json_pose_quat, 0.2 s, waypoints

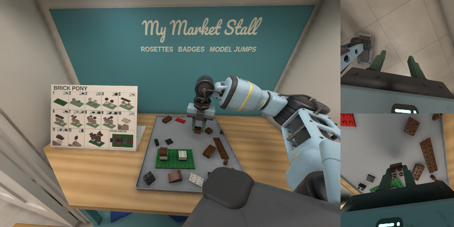R 403 -460 943, 0 -2 -100, -88 -47 0, 30. L -34 294 260, -32 0 -95, 1 100 0, 60. Base. Head -45 31. Camera 193 -64 1286, 61 -61 -52, -71 -71 0
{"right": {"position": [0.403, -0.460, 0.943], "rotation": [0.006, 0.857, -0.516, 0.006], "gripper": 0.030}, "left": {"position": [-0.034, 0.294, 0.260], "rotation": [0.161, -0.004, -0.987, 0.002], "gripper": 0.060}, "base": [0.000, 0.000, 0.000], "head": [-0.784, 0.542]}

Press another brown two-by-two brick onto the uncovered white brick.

{"right": {"position": [0.394, -0.396, 0.944], "rotation": [0.000, 0.890, -0.456, 0.004], "gripper": 0.000}, "left": {"position": [-0.033, 0.293, 0.260]}}
